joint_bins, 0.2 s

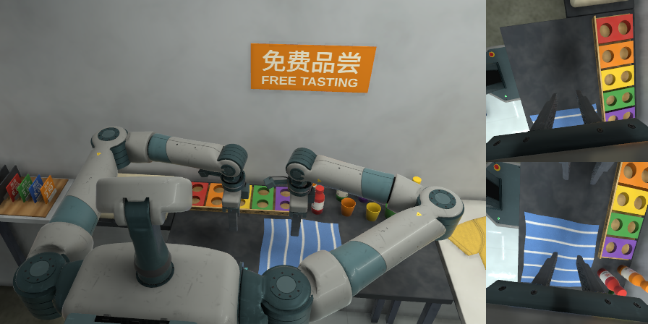R joints 93 58 -88 130 -92 90 -18, 490 -280 101, 10 1 -100, 99 -2 10, 48. L joints 93 5 -89 106 88 -92 9, 495 -95 101, 10 1 -100, 99 -3 10, 46. Torso joints 618. Base. Camera -409 -211 1076, 77 7 -63, 8 -100 -1

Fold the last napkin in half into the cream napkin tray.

125 145 129 120 133 131 104 95 125 109 130 103 133 127 123 98 128 128 128 128
